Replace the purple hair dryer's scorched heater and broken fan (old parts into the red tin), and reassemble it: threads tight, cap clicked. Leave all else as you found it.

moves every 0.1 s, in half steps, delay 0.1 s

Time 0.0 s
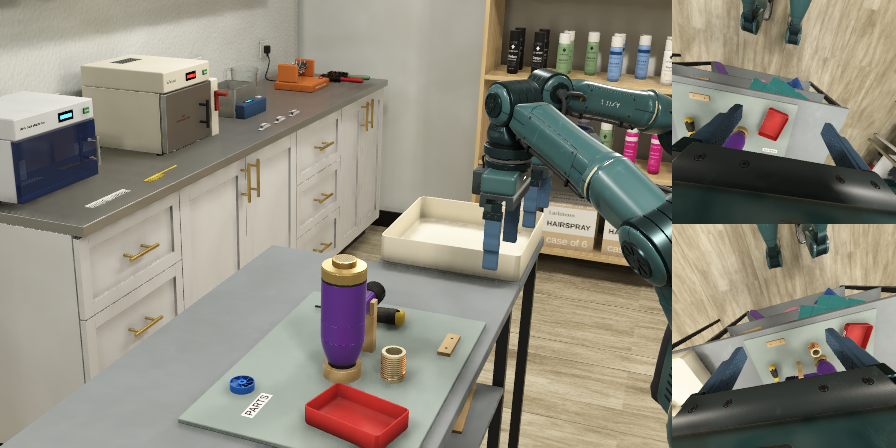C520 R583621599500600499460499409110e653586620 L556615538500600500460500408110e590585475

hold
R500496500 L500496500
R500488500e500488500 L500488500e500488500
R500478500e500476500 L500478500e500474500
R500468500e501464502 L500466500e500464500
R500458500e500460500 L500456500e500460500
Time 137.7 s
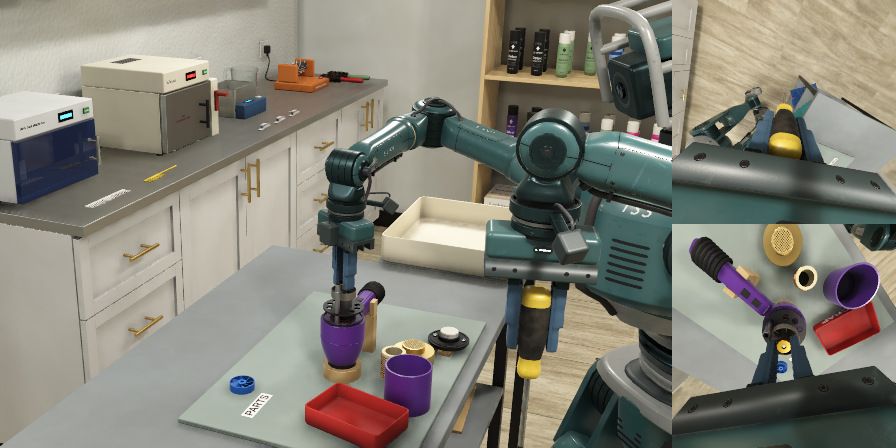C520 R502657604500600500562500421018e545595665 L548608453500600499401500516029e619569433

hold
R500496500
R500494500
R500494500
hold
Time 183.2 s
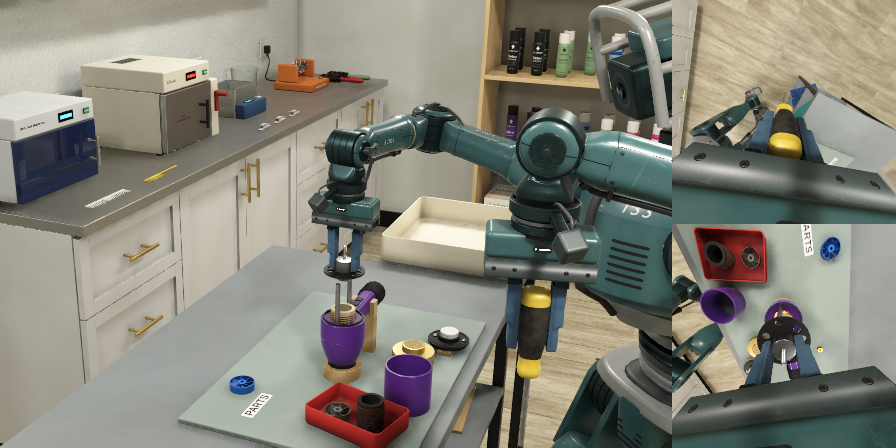C520 R502649604500600500407500537029e545598665 L548608453500600499401500516029e619569433

hold
R500502500
hold
hold
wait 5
R499506498500502500500
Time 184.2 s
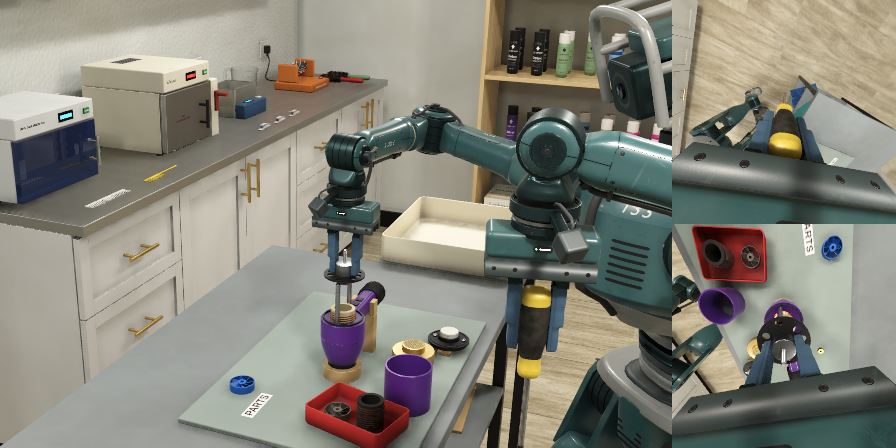C520 R502650604500600500407500537029e545598665 L548608453500600499401500516029e619569433

R499510498
R499508498
R500502500500502500500
R501500502500504500500
R501500502500504500500
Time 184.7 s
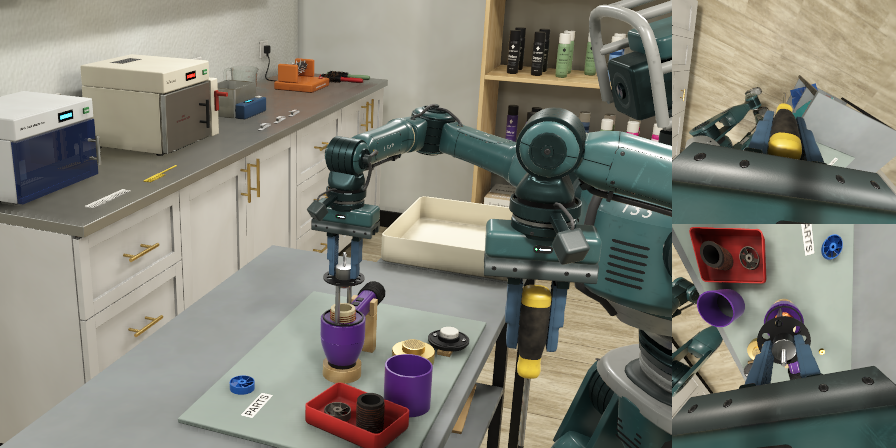C520 R502651603500600500408500539029e545599665 L548608453500600499401500516029e619569433

R501500502500498500500
R500500500500492500500
R500500500500498500500
R501500502500506500500
R501500502500502500500
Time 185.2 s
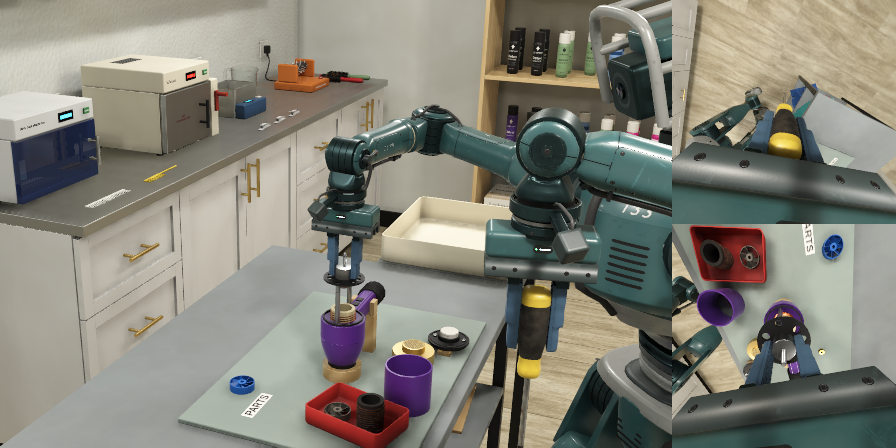C520 R502652604500600500408500538029e545599665 L548608453500600499401500516029e619569433

R499500503500494500500
R498500501500496500500
R500502500500502500500
hold
hold
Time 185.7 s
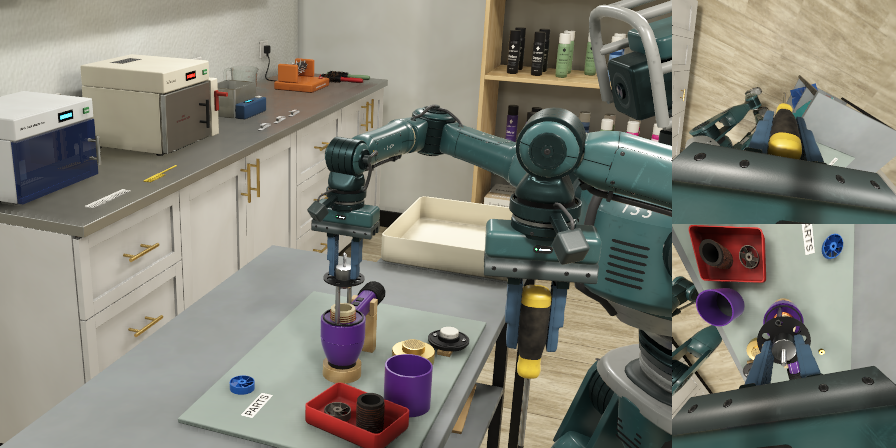C520 R502652604500600500408500538029e545599666 L548608453500600499401500516029e619569433

hold
R500522500
R500544500e500502500
R500556500e496508497
R499552498e497512499
R500540500
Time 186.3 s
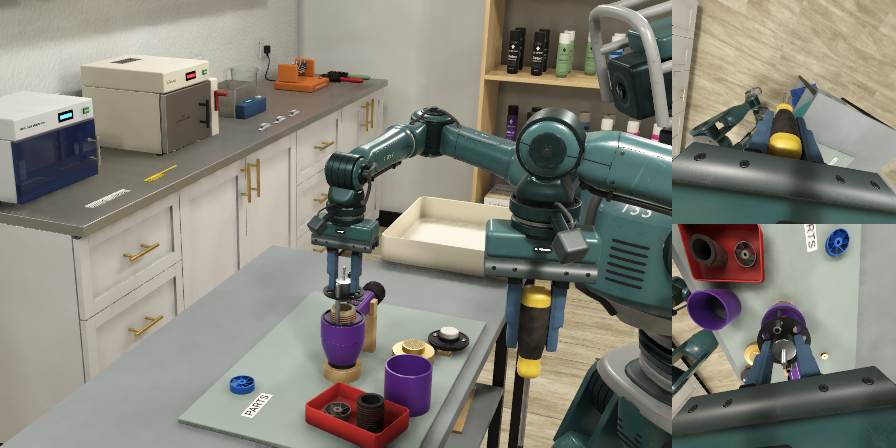C520 R502660604500600500408500538029e545600665 L548608453500600499401500516029e619569433

R500522500
R500508500
hold
hold
R500500500
R500502500500500500514
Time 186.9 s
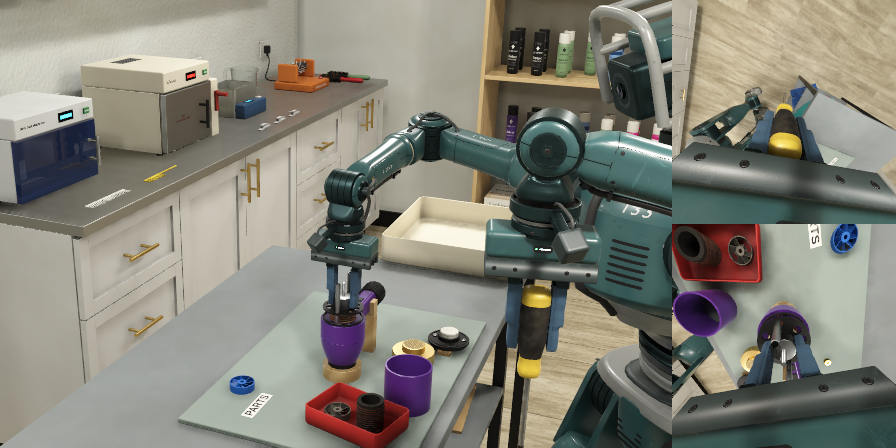C520 R502666604500600500408500538029e544602665 L548608453500600499401500516029e619569434

hold
hold
hold
R500496500
R500472500
